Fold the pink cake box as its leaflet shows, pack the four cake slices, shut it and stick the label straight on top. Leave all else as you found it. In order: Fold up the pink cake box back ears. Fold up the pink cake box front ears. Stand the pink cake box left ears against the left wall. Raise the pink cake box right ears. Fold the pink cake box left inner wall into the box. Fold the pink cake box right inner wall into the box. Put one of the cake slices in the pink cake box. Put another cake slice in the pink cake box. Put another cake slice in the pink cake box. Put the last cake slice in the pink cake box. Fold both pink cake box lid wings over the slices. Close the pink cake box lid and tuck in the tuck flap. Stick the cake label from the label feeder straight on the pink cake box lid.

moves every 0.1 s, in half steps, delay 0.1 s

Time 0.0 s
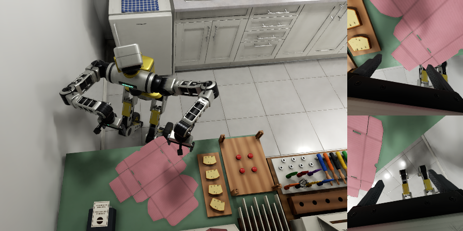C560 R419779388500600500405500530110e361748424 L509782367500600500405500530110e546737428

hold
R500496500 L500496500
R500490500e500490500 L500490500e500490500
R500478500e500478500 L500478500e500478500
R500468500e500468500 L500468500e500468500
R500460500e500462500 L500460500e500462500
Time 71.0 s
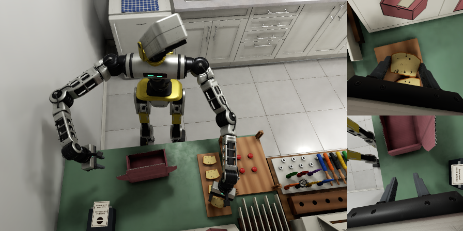C560 R412773340534594507519500402040e366725403 L556802300487592462405500532068e566748392

L456470575502488501509
L450480585502486501500
L445484592502486501500
L443486595502486501500
L443484595500486500500
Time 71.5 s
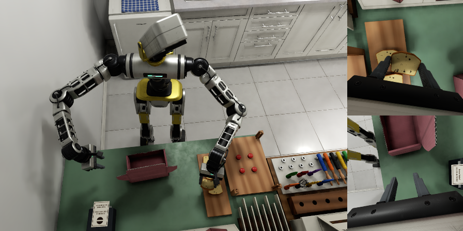C560 R412772340534594507519500402040e366725403 L543794322492592461402500520068e582750405

L443486595500484500500
L441486594502484501500
L439486590502486501500
L431488581502486501500
L414490554502484501500
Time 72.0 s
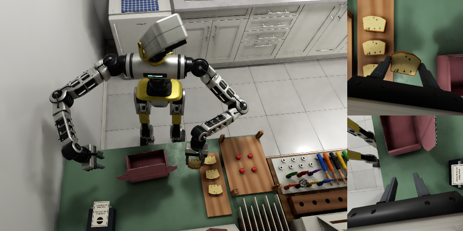C560 R412772340534594507519500402040e366725403 L524789349498592460400500505068e584754410

L399494524503486500500
L391496495501488498500e403522433
L392498478500490500500
L393498474500490500500
L393498474500490500500
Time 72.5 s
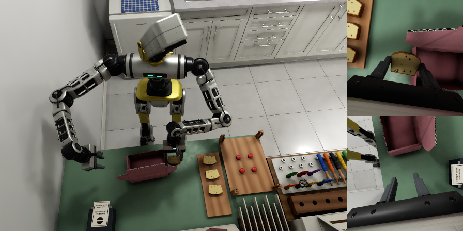C560 R412772340534594507519500402040e366725403 L495789348503592461400500493068e558760394

L392498473499492502500
L392498473499492502500
L393498474500490500500
L396506474500490500500e394476485
L405532475499492502500e407482498
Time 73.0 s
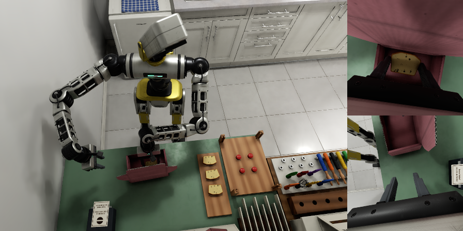C560 R412773340534594507519500402040e366725403 L468788341507592462401501484068e533758387

L424548480499494502500
L459534490
L488512496
hold
hold
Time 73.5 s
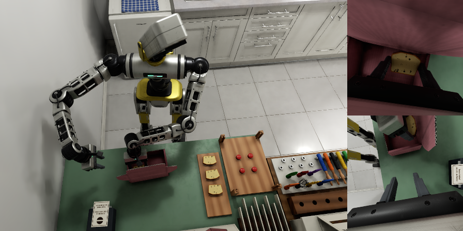C560 R412772340534594507519500402040e366725403 L455795338508592462402500481068e516755388

hold
L500506500
L500534500
L498562499
L498568499
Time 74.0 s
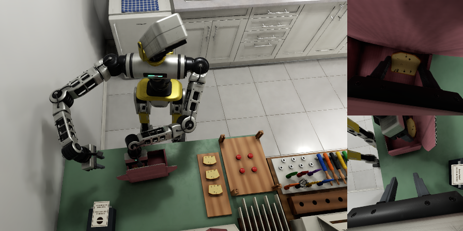C560 R412773340534594507519500402040e366725403 L455803337508592462402500481068e516758389

L500558500
L500542500
L500526500
L499512502
L500504500
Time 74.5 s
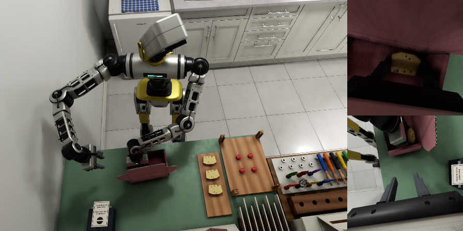C560 R412773340534594507519500402040e366725403 L455813337508592462402500481068e515761392

hold
hold
L500500500500500500511
hold
hold
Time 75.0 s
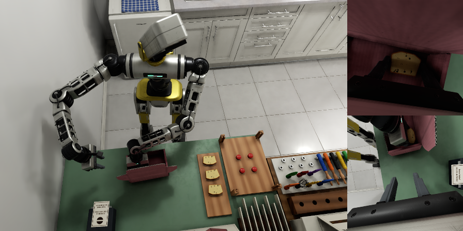C560 R412773340534594507519500402040e366725403 L455813337508592462402500481079e515761392

hold
L500498500
L502492501
L503478500
L503444500
L504410501e514468476
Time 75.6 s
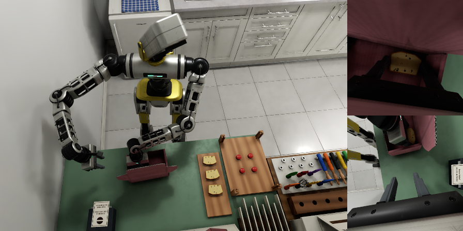C560 R412773340534594507519500402040e366725403 L455809337508592462402500481079e515761391

L523404506
L547416512502502501500
L575450518503502500500
L597480523503502500500
L607498526
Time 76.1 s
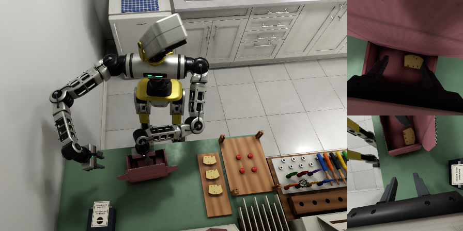C560 R412773340534594507519500402040e366725403 L471789342506592462402499482079e532758387

L608502527504502498500e603514518
L606502528e601508524
L607502526504502498500e599506533
L607504526504502501500e600502541
L607504526504502501500e601496547
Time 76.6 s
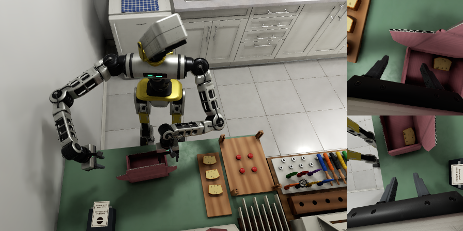C560 R412772340534594507519500402040e366725403 L500788349505593464401499485079e560760395

L608504522504502498500e595488550
L605504512504502498500
L601508486506504499500
L593510457504504501500
L582512435504504501500
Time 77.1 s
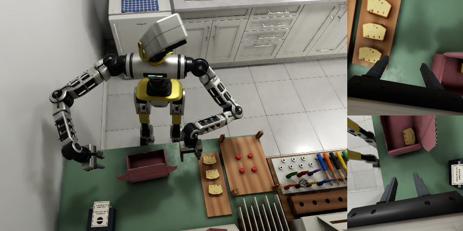C560 R412772340534594507519500402040e366725403 L528790348504594468401500488079e582755409

L573514425506504499500
L571512421506504499500
L569512419504504501500
L569514419504504501500
L567514423503504500500
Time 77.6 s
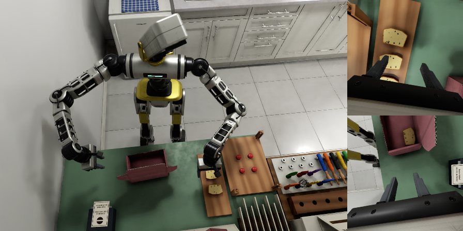C560 R412772340534594506519500402040e366725403 L549794327502596473400500492079e581751405

L550510440503504500500
L531506461
L513502480
hold
L500500500
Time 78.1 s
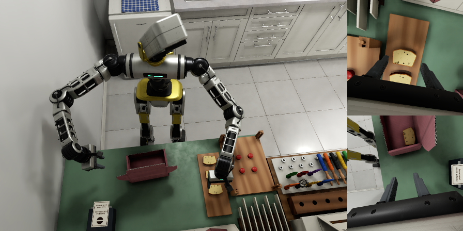C560 R412772340534594507519500402040e366725403 L557795317501597474400500494079e578749400

hold
L500506500500500500519
L500530497
L498552496500498500500
L498554496
L500544500
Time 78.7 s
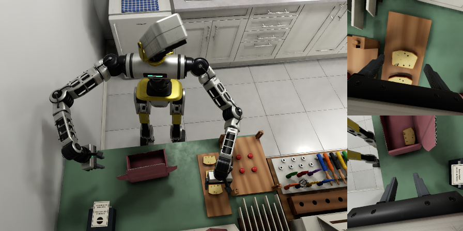C560 R412773340534594507519500402040e366725403 L557801317501597474400500493098e576751400

L500536500
L500534500
L500520500
L500506500
hold
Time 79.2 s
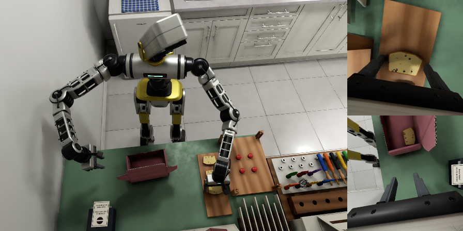C560 R412772340534594507519500402040e366725403 L557811317502597474400500493098e574755401

hold
L500500500500498500469
hold
hold
hold
L495476506
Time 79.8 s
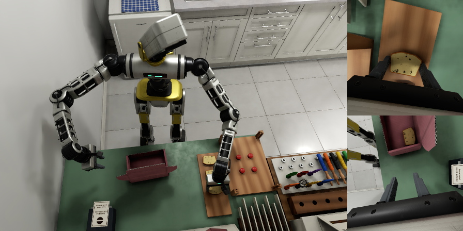C560 R412773340534594507519500402040e366725403 L557811317502597474400500492070e574755401

L488432516e523476503
L473418534e531474509
L451438558500498500500
L436462577501496498500
L433476585503494500500
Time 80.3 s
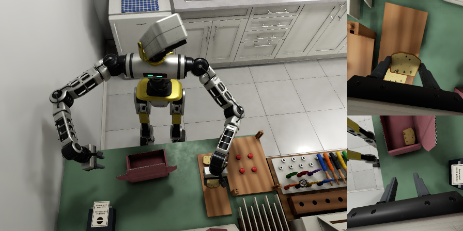C560 R412773340534594507519500402040e366725403 L550797324502596473400500491068e580751404

L432482586502494501500
L430482585
L425482581502496501500
L419484573502496501500
L409488550501496498500
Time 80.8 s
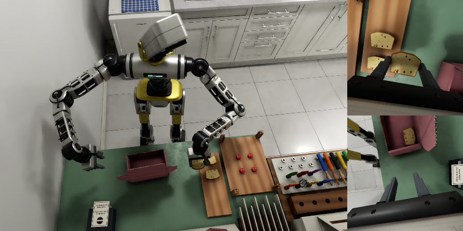C560 R412772340534594507519500402040e366725403 L531791347503596474401500487068e581754408

L398492519501496498500e430514447
L392494491502496501500e421494435
L392496475502496501500e412488438
L393496471e404494447
L394498469500498500500e401494457
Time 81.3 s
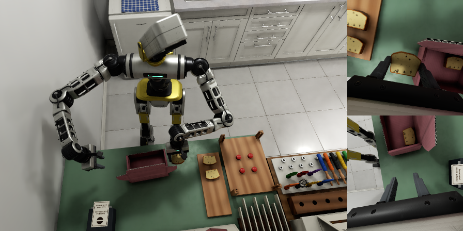C560 R412772340534594507519500402040e366725403 L503789350505597475401500483068e563756394

L400514469499496502500
L410540472
L438544481
L473524492
hold
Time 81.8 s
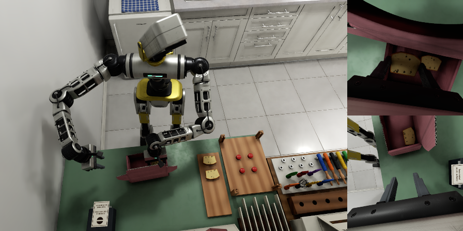C560 R412773340534594507519500402040e366725403 L477795342505597475402500481068e538757387

hold
L500500500500500500500
hold
hold
L499534502
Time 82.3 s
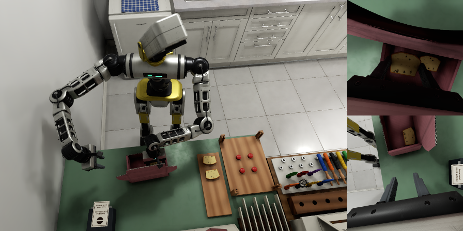C560 R412773340534594507519500402040e366725403 L477795342505597474402500481068e538757387

L497566500500498500500
L497570500
L497558500
L500542500
L500528500
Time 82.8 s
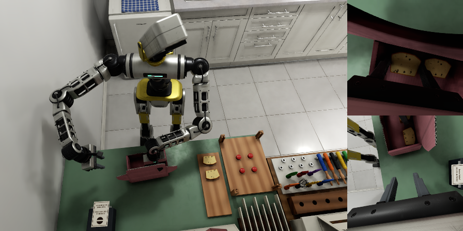C560 R412773340534594507519500402040e366725403 L477811342505597475402500480068e537763391

hold
L500504500
hold
L502500501
hold
L500500500500500500511
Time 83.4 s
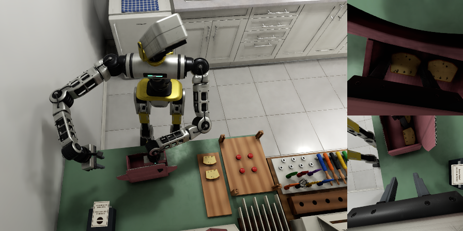C560 R412773340534594507519500402040e366725403 L477813342505597475402500480068e537763391

hold
hold
hold
L500498500
L498492499
L497478500
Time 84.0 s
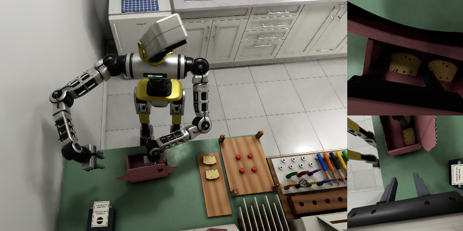C560 R412773340534594507519500402040e366725403 L477813342505597475402500480079e537763391

L497442500e504476482
L504410501e509464476
L525404507
L549416516
L577450523
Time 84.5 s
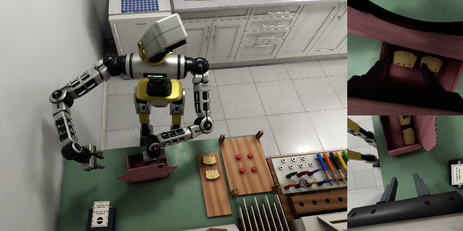C560 R412772340534594507519500402040e366725403 L480793344505596474402500480079e543756387

L596482527e598488519
L606498531e611480527
L608502532
L608504532503502500500
L607504523
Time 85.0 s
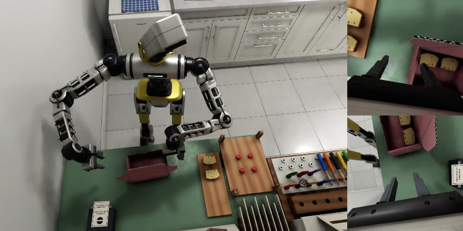C560 R412773340534594507519500402040e366725403 L507789352505596474402500480079e571753397

L606508505
L605514486
L600516464
L594518449
L592518443498502499500
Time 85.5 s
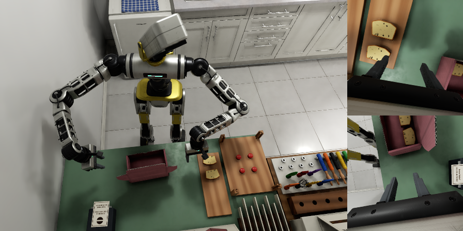C560 R412772340534594507519500402040e366725403 L536792349505597475402500481079e587748410

L588518444
L569514458
L544508474
L520504488
L505500497
